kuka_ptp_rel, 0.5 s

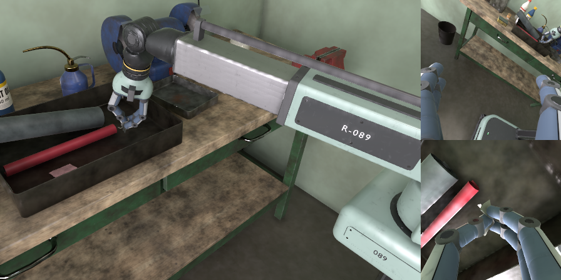R joints 72 95 205 -1 -80 148, 258 -824 78, 7 -25 -97, -76 62 -21, 0, tips 0 -6 144, 12 2 146, -12 3 146. L joints 5 100 137 62 -95 38, 614 7 242, 8 -87 -48, -85 -31 42, 126, tips 0 75 145, 12 -74 147, -12 -74 147. Torso joints 599. Camera 641 -160 581, -58 -56 -59, -73 68 7

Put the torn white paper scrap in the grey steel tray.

R: PTP_REL {A1 1.56, A2 1.24, A3 3.5, A4 -0.17, A5 -1.35, A6 -3.45}
